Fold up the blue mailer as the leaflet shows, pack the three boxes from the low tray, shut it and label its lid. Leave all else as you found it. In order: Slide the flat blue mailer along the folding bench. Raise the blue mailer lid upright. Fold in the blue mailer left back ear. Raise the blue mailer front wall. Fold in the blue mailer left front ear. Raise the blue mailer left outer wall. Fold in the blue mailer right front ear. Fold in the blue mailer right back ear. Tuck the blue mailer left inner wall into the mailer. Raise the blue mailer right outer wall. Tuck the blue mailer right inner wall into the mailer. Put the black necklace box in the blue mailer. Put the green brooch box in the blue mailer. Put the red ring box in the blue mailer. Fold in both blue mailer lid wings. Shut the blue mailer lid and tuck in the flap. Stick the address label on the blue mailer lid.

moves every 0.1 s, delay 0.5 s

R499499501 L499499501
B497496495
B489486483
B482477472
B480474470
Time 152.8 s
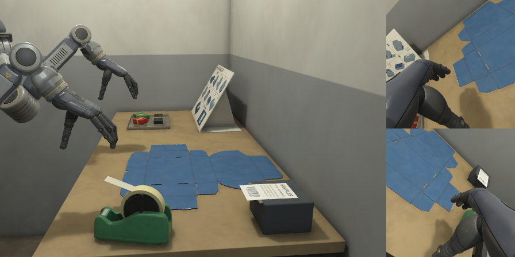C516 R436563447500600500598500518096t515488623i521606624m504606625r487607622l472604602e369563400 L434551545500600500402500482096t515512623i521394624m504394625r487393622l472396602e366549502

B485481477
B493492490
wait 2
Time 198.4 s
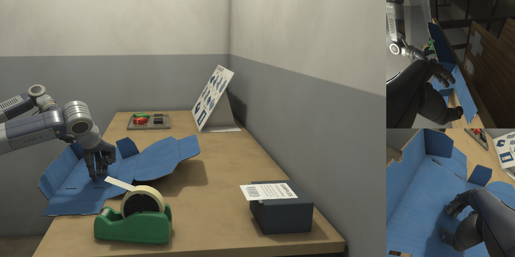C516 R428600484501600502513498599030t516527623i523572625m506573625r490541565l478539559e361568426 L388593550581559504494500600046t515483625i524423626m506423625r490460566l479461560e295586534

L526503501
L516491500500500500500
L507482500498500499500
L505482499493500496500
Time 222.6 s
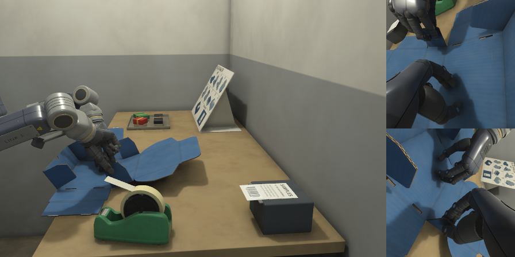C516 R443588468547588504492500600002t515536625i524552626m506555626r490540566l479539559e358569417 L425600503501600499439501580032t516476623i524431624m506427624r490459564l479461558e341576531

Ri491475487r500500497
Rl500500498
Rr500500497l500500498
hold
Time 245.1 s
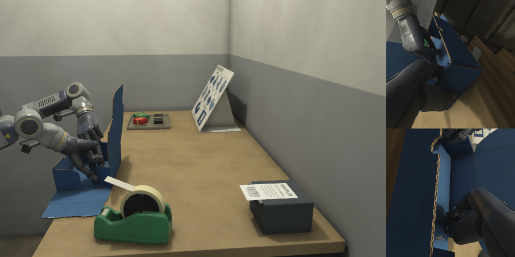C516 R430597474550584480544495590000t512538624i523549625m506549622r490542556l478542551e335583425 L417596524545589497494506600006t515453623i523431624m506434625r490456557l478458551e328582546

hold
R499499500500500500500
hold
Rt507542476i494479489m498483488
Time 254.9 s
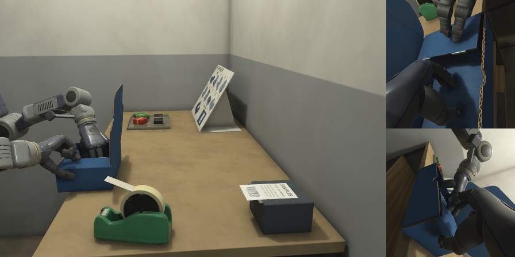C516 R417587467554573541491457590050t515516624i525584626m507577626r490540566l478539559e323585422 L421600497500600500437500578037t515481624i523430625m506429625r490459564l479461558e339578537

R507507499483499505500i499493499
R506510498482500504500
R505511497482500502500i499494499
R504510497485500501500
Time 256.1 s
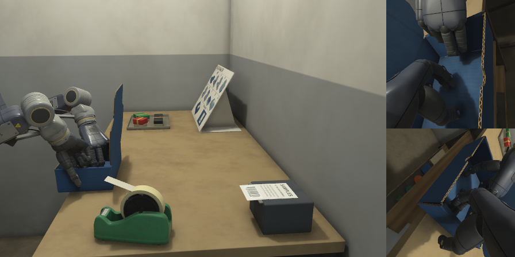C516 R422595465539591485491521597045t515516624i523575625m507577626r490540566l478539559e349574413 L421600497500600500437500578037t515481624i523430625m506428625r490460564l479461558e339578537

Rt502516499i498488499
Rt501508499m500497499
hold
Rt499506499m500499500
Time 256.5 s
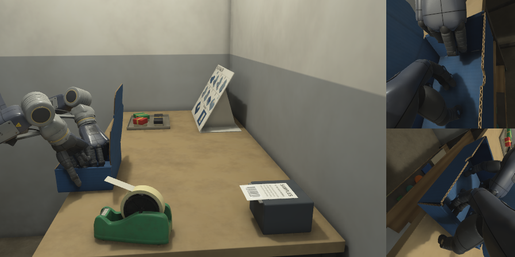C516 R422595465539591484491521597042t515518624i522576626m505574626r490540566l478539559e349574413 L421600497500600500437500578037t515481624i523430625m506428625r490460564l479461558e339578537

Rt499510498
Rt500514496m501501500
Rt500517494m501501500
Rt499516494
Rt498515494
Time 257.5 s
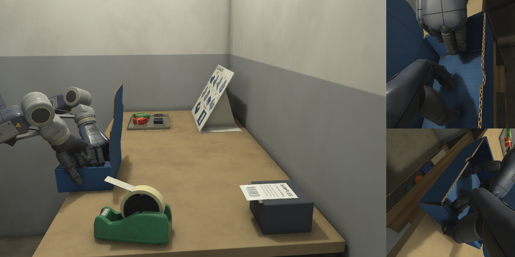C516 R422595465539591484491521597021t516538624i520575626m505573626r490540566l478539559e349574413 L421600497500600500437500578037t515481624i523430625m506428625r490460564l479461558e339578537

R500501500501500500500r500500497
R499499502505499501500t504538476i498482494m499486494r500500497l500500498
R500499502510499502500t504538476i499487496m499490496r500500497l500500498
R500498502512499502500l500500498
R500497502512500501500i499486495m499489496r500501497l500501498
R500497503508500500500t504536476m499488495l500501498
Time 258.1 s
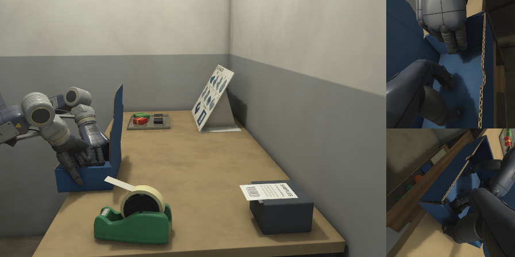C516 R422595464539591484491521597009t518542623i523567625m507565623r490540563l479540557e349574413 L421600497500600500437500578037t515482624i523430625m506429625r490460564l479461558e339578537

hold
Rm499487494r500501498l500501498
hold
hold
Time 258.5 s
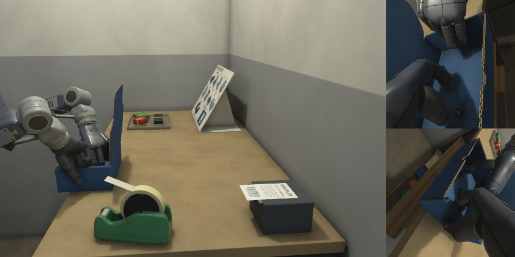C516 R422595463538592495490510599003t518545623i523563624m506563623r490541560l479540554e347575413 L421600497500600500437500578037t515482624i523431625m506429625r490460564l479461558e339578537

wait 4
R499500504505500500500t504530482i498488495m500490495
R499502503510500499500t503525486i498491497m500492497
R499506503513500498500t502522488i498493497m500494497
R499511502514500499500t502520490i499495498m499496498
R500515502512500500500t502519491i500496499m499497498
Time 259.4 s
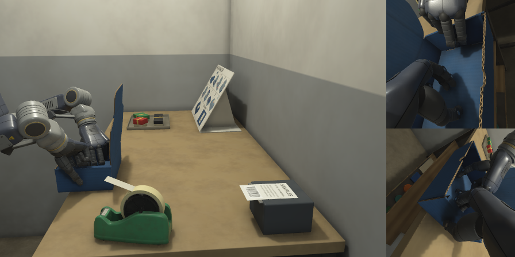C516 R423595463538593500490504599003t518545622i523564624m506563623r490543557l478542551e345576413 L421600497500600500437500578037t515482624i523431625m506429625r490460564l479461558e339578537

R500518503509500501500t501518492i500496499m499496498
R500523503t501517493m500496498r499500498 L498519501
R500527504t501516493i500496499r499499498 L498520501
R500527505m500496498r499499498
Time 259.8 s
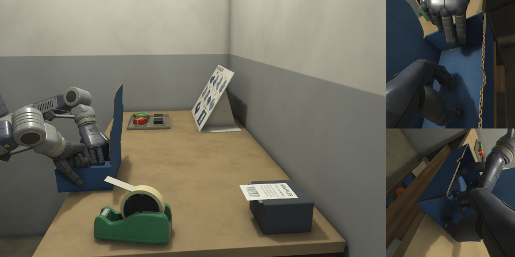C516 R422595463540591511490493599004t518544623i522563624m507563624r490544557l478542551e341578414 L421600497500600500437500578037t515482624i523431625m506429625r490460564l479461558e339578537

R500524505t502515494i500497499
R500514504r500499499 L499521500
R500505504500499504500t502514494
R501503504
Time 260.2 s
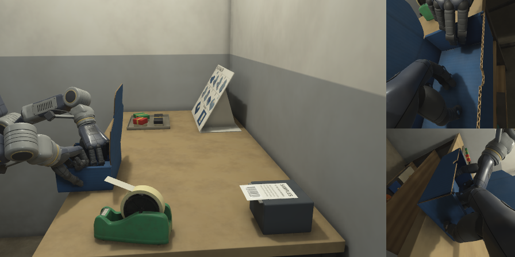C516 R422596463543588523490480597004t516544622i523563624m506565624r490545559l478542551e337580415 L421600497501600500437501578037t515481623i523430625m506428625r490460564l479461558e338578537

R501503504 L498520501
Rr500499499 L498519501
hold
R500503504500500501500t502517492i499495498m500495498e500499497 Ll500500501
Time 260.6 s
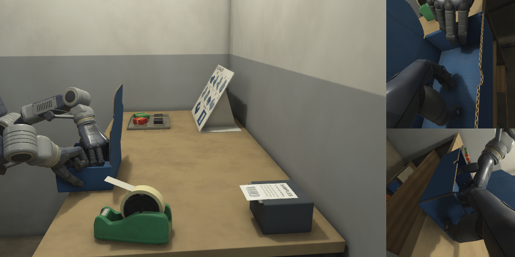C516 R422596463542588522490480597005t515544622i523564624m506565624r490546559l478542551e337580415 L421600497501600500437501578037t515481623i523430625m506427625r490460564l479461558e338578537

R500503505496500501500t503523489i499492498m500492497r500499499 Lt500500501i501493501m500495501r500500501
R500502506492499500500t503524488i499492497m500491496 L497516501t500505501i501488501m500490501
R500502506488499500500i499491497m499490496r500499499 L497504501t500508501i501485501m500488501r500500501l501500501
R500502507486500500500i499490497r500499499 L498488501t500510501i500485501m500488501r500500501
R500502507486500500500r500499499 L499467500t500508500i500487500m501490500
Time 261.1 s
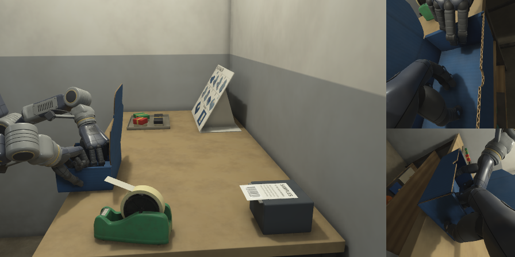C516 R422596463541588523490480597005t515544622i523564624m506565624r490545559l478542551e338580415 L421600497500600500437500578037t515482623i523431625m506429625r490460564l479461558e339578537

R498502504488500500500r500499499 L499452502t500503500i500496500m500497500
L497451507500497499500i500501500
R499502501498500501500 L496456515500493500500t500499500i500502500m500502500
R505502503 L495471528500489500500
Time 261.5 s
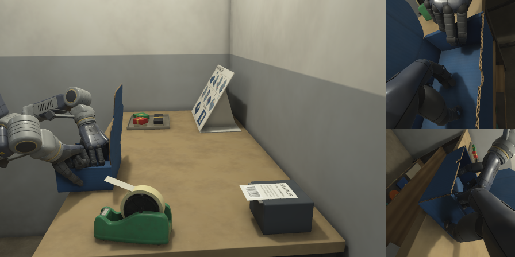C516 R422596463541590512490491599004t516545622i523564624m507565624r490544557l478542551e340579413 L421600497499600500437499578045t515484624i523425625m506423625r490460565l479461559e339578537

R512503505 L494487538500485500500
R516503506 L492495541500483501500
R518502505 L492496542500483501500
R518503505 L493496542501483500500
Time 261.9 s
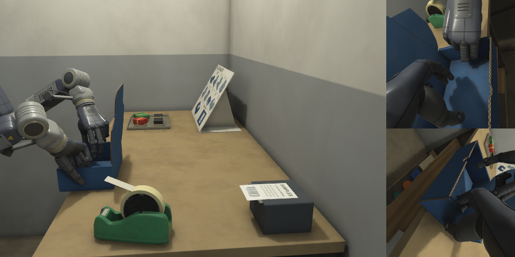C516 R423596464542591499490506599004t516545622i523564624m506564623r490543556l478542551e343577413 L420583499500600500436500577062t515492624i524414626m506414625r490460566l479461560e345574537

R518503505 L493496541501482500500
R518503505 L493495541500482500500
R518503505500501499500 L493496541500483500500
R518503505 L493496541501483501500
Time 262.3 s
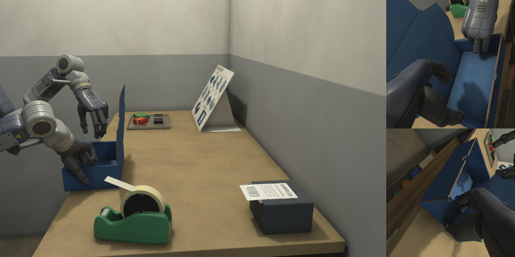C516 R427596466541591498490507599004t516545622i523564624m506564623r490543556l478542551e348575413 L418574514500600500421500561060t515491624i524416625m506416625r490460566l479461560e344575540

R516503504499501500500 L493495541501483501500
R510503502 L493495541500483500500
R503503501500501500500 L493495541500483500500
L493495540501483500500
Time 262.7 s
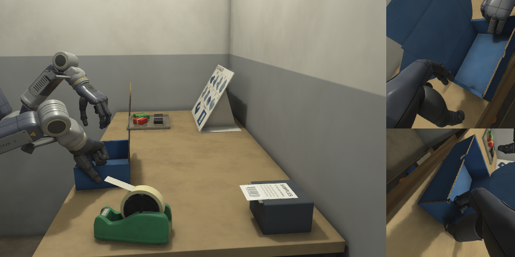C516 R435596468541591498489507599004t516545622i523564624m506564623r490543556l478542551e355571414 L415572532500600500407500537060t515491624i524415625m506416625r490460566l479461560e340577543

Rt502525487m500492497 L493495540501483500500
L493495541500483500500
L493495541500483500500
L492495541501483500500
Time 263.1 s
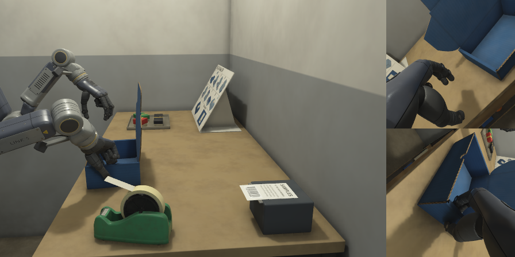C516 R441596469541591498490507599004t515545622i523563624m506564623r490543556l478542551e359567415 L412570551500600500401500511060t515491624i524415625m506416625r490460566l479461560e339577546

L492495541501482500500
L493495540500482500500
L493495539500483500500
L494496535501485500500
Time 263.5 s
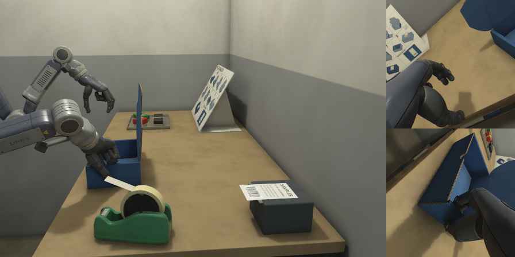C516 R441596469541591498491507599004t515545622i523563624m506565623r490543556l478542551e359568415 L409568569500600500401500485060t515491624i524415625m506416625r490460566l479461560e339576550

L495497528501488500500
L497497516
L499499505500498500500
hold
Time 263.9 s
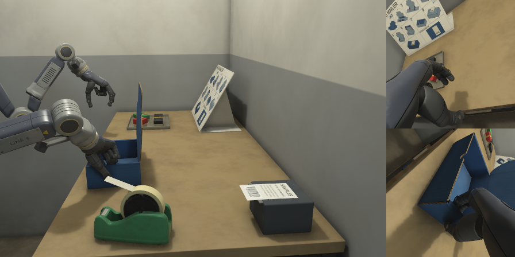C516 R441596469541591498491507599004t515545622i523563624m506565623r490543556l478542551e359568415 L405565588500600500409499458060t515491624i524415625m506416625r490460566l479461560e341574554

hold
hold
L499499499
B501503500
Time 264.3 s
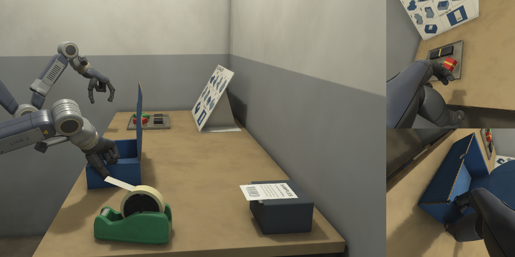C516 R441596469541591498491507599004t515545622i523563624m506564623r490543556l478542551e359568415 L403564600500600500418500443060t515491624i524415625m506416625r490460566l479461560e343572558

B506512500
B512524500
L501503504 B517535500
B521544500
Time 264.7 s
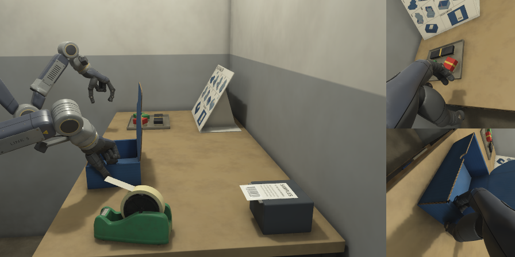C516 R441596469541591498491507599004t515545622i523563624m506564623r490543556l478542551e359568415 L403564600500600500418500443060t515491624i524415625m506416625r490460566l479461560e343572558

B524551500
B526554500
B526553500
B525550500
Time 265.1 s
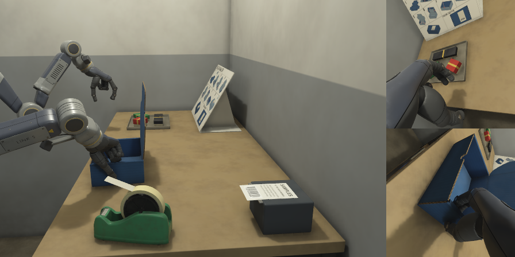C516 R444596475541591498491506599004t515545622i523563624m506564623r490543556l478542551e361568421 L406563606500600501418500443060t515491624i524415625m506416625r490460566l479461560e345572563

B522544500
B517536500
B512525500
B506513500
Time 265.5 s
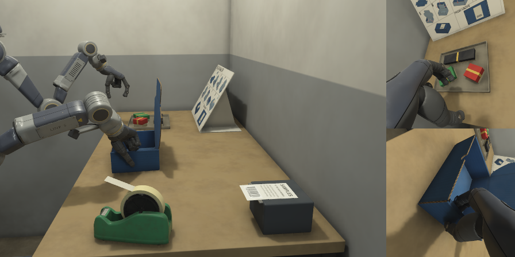C516 R453596501541591498491507599004t515545622i523563624m506564623r490543556l478542551e370568443 L415564631500600500418499443060t515491624i524415625m506416625r490460566l479461560e354572586

Rt503526486m500493498
hold
hold
hold
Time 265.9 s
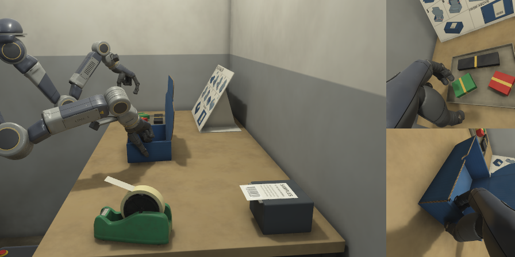C516 R461596520541591497491507599004t515545622i523563624m506564623r490543556l478542551e378568464 L423565651499600499418499443060t515491624i524415625m506416625r490460566l479461560e362572607

Rt503524487i498488496
hold
hold
hold
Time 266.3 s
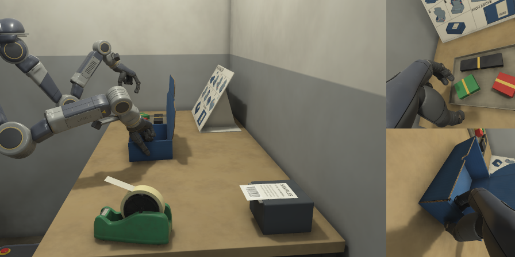C516 R461596521541591498491506599004t515546622i523564624m506565623r490543556l478542551e379568468 L423564652500600500418500443060t515491624i524415625m506416625r490460566l479461560e363572610

R499500500500500500500
hold
R500500500
hold
R499499500
